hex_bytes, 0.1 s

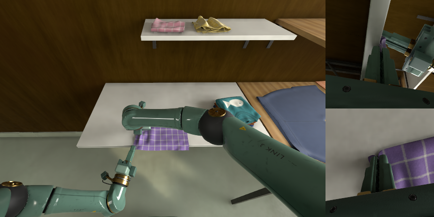R -110 569 374, 0 93 38, 100 0 1, 2. L -140 584 269, 21 -2 98, 2 -100 -2, 3. Base. Head 0 48. Camera 1346, 0 74 67, 100 0 0

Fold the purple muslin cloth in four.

800800800800800800FEE7FE7FB7FD7FD8007F1FFF800800800800800
